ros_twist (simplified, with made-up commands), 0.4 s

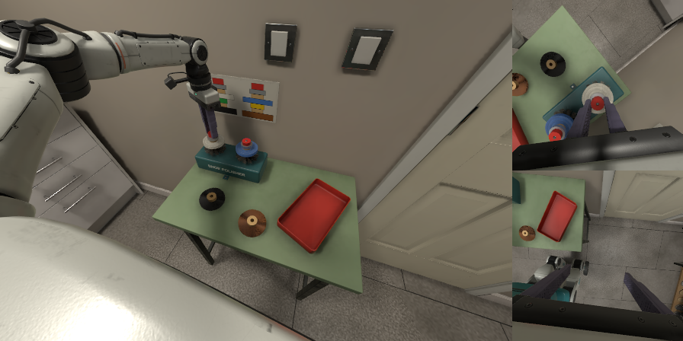R 321 -312 373, 0 0 -100, 0 -100 0, 128. L 586 393 164, 0 0 -100, 47 88 0, 30. Base. Head 22 48. Camera 144 30 546, 62 25 -74, 38 -93 0

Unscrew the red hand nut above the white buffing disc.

right_twist: {linear: {x: 0.000, y: 0.000, z: 0.000}, angular: {x: 0.00, y: 0.00, z: 0.00}}
right_gripper: {position: 0.128}
left_twist: {linear: {x: 0.000, y: 0.000, z: 0.000}, angular: {x: 0.00, y: 0.00, z: 0.00}}
left_gripper: {position: 0.045}
cmd_vel: {linear: {x: 0.000, y: 0.000}, angular: {z: 0.000}}
head: {pan: 0.00, tilt: 0.00}
